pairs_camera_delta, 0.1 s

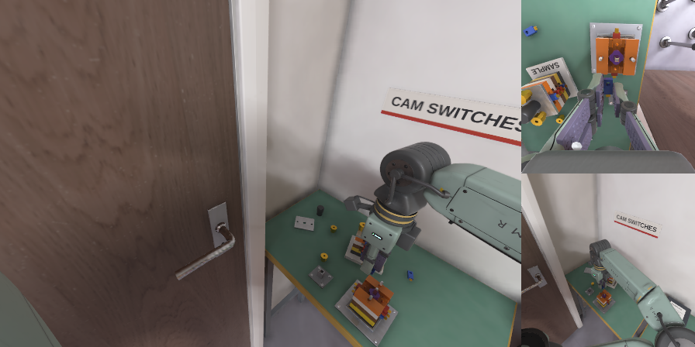R 237 195 461, 1 83 55, -76 37 -54, 12. Base. Camera 549, 0 -84 -55

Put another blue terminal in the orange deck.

position x=-5 y=+29 z=+6 rotation rx=-0.3 ry=+0.4 rz=+0.9 grip=-3 | base forward=+0 left=+0 turn_left=+0.0
